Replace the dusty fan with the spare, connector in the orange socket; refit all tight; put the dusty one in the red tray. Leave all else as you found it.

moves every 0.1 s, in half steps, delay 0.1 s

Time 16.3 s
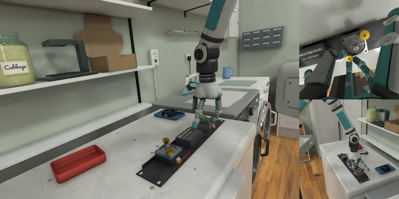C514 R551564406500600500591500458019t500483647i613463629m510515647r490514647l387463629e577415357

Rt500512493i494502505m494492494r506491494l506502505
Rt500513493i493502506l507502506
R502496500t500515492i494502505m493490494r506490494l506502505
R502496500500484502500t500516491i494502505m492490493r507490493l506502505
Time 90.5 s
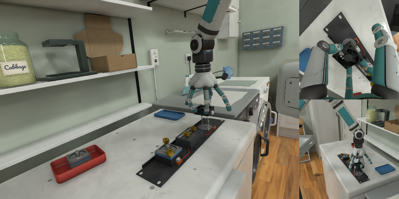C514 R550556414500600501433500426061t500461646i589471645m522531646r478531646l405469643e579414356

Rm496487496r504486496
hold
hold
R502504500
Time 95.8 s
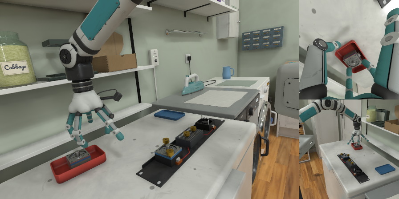C514 R445555373501600500423501436079t500453646i612463629m528538646r472538646l387463629e529448336

R452508479500502502500
R477516488
R496516496
R502506498
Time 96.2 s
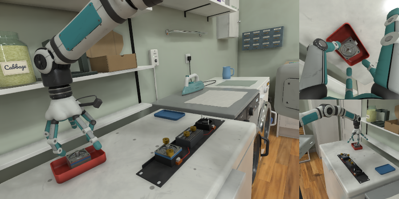C514 R433558368501600500422501437079t500453646i612463629m528538646r472538646l387463629e523461334

hold
hold
hold
R504506500
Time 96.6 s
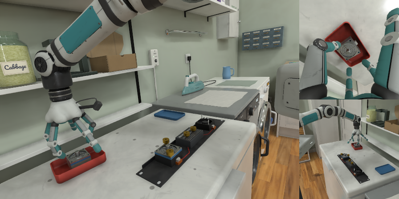C514 R432559368500600500422500437079t500453646i612463629m528538646r472538646l387463629e523462334

R504516500t500501500m499499500r501499500
R504528500t500505500m497496500r503496500
R504532498500502500500t500508500m495493500r505493500
R504530498t500501500m500499500r500499500
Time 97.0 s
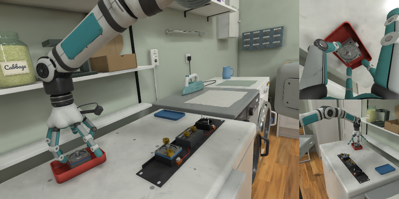C514 R433564368500600500422500437073t500455646i612463629m526536646r474536646l387463629e523465334

R504520498t500504499i498501502m498497499r502497499l501500501
R504510500t500508498i494502505m496494498r504494498l504501504
Rt500510498i494502505m495493498r506493498l506502505
Ri494502505l507502506
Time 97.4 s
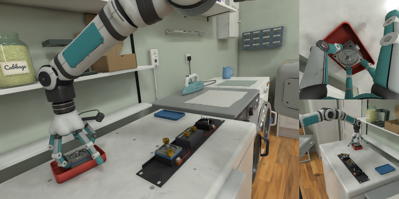C514 R433568368500600500422500438064t500460646i609465632m524533646r476533646l389464631e522468334

Ri494502505m496494499r503494499l506502505
R504494498t500508498i494502505l506502505
R504484498i494502504l506502505
R504470498i494502504l506502504
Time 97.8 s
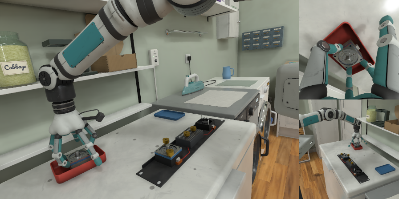C514 R433568368500600500422500438063t500460646i602467638m523532646r477532646l396466637e522468335

R504456500i494502504m497494498l503501502
R510450501i493502504r503494498
R529458509
R554472517500498500500
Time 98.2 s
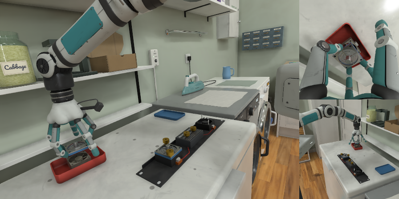C514 R434559369500600500422500438063t500460646i595469643m523532646r477532646l403468642e523461334

R579486528500496500500i497501501
R596494534500496500500
R604496537500496500500i497501501m498494499
R604496537500496498500
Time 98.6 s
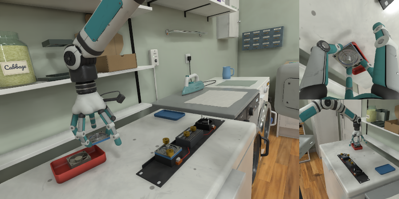C514 R452557375499600500423500436063t500460646i591470644m523532646r477532646l403468642e531444337

R604498537500496498500
R604498537500496498500
R604496537500496500500
R604496537500496500500
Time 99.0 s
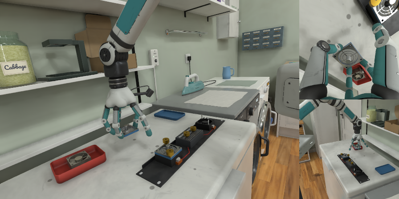C514 R474557384500600500425500433063t500460646i589471645m523532646r477532646l403468642e541431342

R604498535500496498500
R604498535500494498500
R602498538
R605498539500496500500
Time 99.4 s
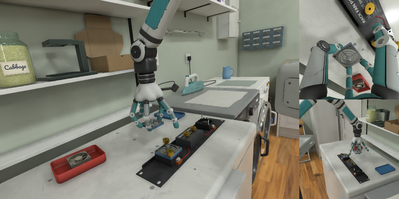C514 R497557393500600500428499431063t500460646i589471645m523532646r477532646l403468642e552423346

R604498537500496498500
R604496537502496498500m498493498r502494499
R602498538502496500500
R602498538500496500500
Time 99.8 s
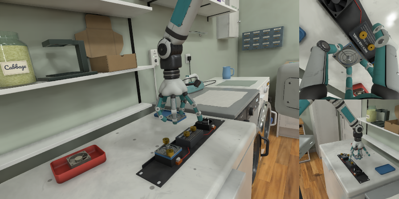C514 R520556402500600500430500428063t500460646i589471645m523532646r477532646l403468642e563417350

R604498537500496498500
R602498536500496498500
R590502531500496500500
R571508525
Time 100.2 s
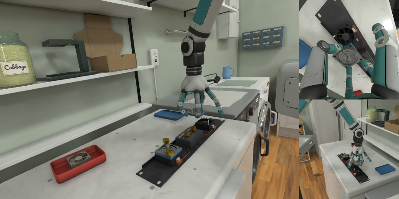C514 R544557411499600499433499426063t500460646i589471645m523532646r477532646l403468642e576415356

R542516516502498498500
R519522506
R506516499
hold
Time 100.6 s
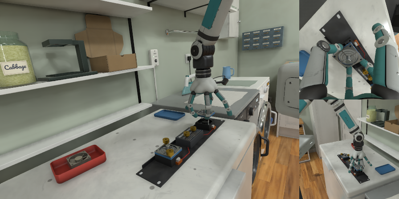C514 R550561413500600500434500425063t500460646i589471645m523531646r477532646l403468642e577416359

Rr501493498
hold
hold
R500504500
R500510500500502502500
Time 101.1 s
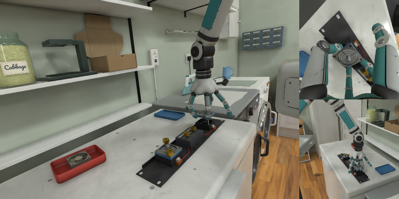C514 R550561413500600500433500425063t500460646i589471645m523531646r477531646l403468642e577417359

R502512500
R504510498
R502506498
hold
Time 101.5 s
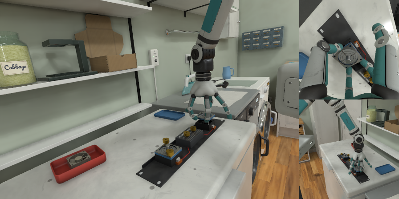C514 R550564414500600500433500426063t500460646i589471645m523531646r477531646l403468642e577418360

hold
hold
R504506500
R504516500t500507498m498495499r501496499l498500499
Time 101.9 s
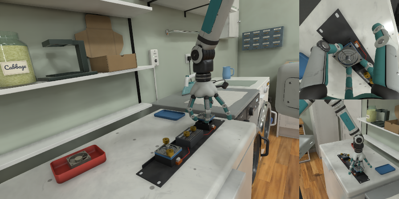C514 R550564414500600500433500426063t500460646i589471645m523531646r477531646l403468642e576418361

R502518498t500502500m499498500r500499500l499500500
R502514498t500499500m501500500r499500500
R502508498m501500500
Rt500499500m501501500r499501500l501500500
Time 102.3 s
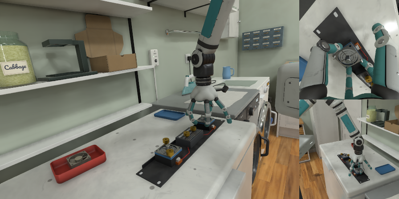C514 R550568414500600500433500426065t500458647i589471645m524532646r476532646l403469642e575421362

Rt500499500l501500501
Rt500497500i502500499m502503500r498503500l499499499
Rt500494500i509497495m504505500r497505500l494498496
Rt500495500i516495491l490497492
Ri516495490l490497492
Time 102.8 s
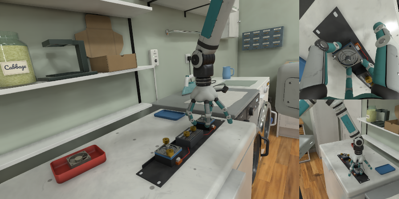C514 R550568414500600500433500426074t500454647i594469642m526536647r474536646l400467640e575421363

R504492500i513496490m501502500r499502500l490497492
R504482500i508497493l493498494
R502466498i506498495l495499496
R502446498
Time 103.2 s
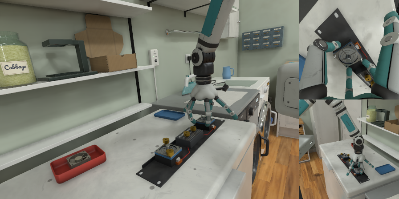C514 R550566414500600500433500426079t500452647i610464632m528538647r472538646l389464631e576420362

R495440492500504500500t500503500i502499498m498498500r501498500
R481458476500516500500t500507500m496495500r504495500l498499498
R465480457500528500500t500510500m494492500r505492500
R447494439500542500500t500511500m494491500r507491500
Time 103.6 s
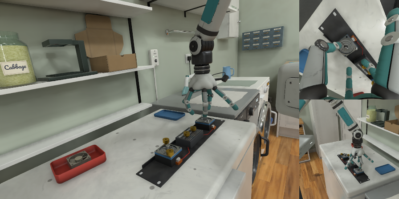C514 R547556410500600500427500432071t500457647i612463629m526535647r474535646l387464630e577413355

R436498426498552500500t500511500m493491500r507491500
R434498422498556500500t500511500m493490500r507491500
R436498424500556500500t500511500m493490500r507491500
R443498434500550502500t500502499m499499499r501499499
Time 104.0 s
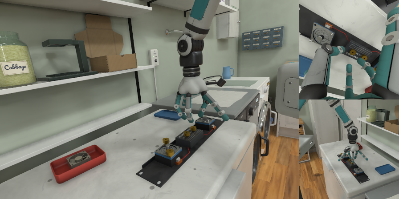C514 R532556394500600500406500466044t500471647i613463629m518525647r482525647l387463629e571411348

R458502448498536502500t500507497i498501502m496495498r503495498l501500501
R477510470498520502500t500503500i500501500m498498500r501498500l500500499
R491512487500508500500
R500506496500504500500t500501501i501500499m498498501r501498501l499500499
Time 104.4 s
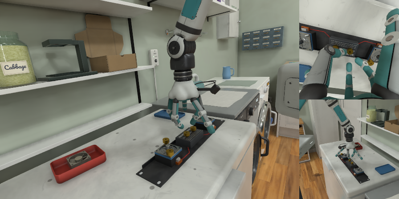C514 R524557385500600500401500488033t500477646i612464630m514520646r485521646l388464630e566411343

R502500498m499499500r500499500
Rt500508496i498500502m496494497r504495497l499500499
Rt500501500i500499500m500499500r501499500l497499497
R502500498t500502499i500500501m499498499r502498499l498499498
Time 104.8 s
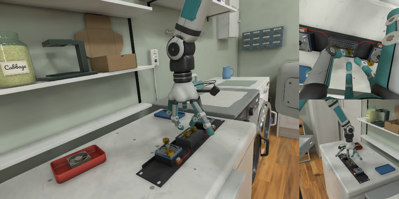C514 R524558384500600500401500489025t500481645i612464630m512517645r487518645l390465632e565411343

R504508498t500505498i496501504m497495498r503496498l500500499
R506516497t500498501i500501500m501501501r500500501l497499497
R506524497t500496502i501500499
R504526498t500497503m501501502r499502502
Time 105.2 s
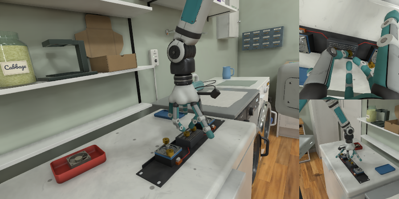C514 R524561384500600500401500489022t500482645i610465632m511515645r488516645l391465633e564412344

R502522498t500503501i503499497m498497501r502498501
R502514498r503497500
R502504498500498502500t500505500m497496500r503496500
Rt500502499m498498499r501498499
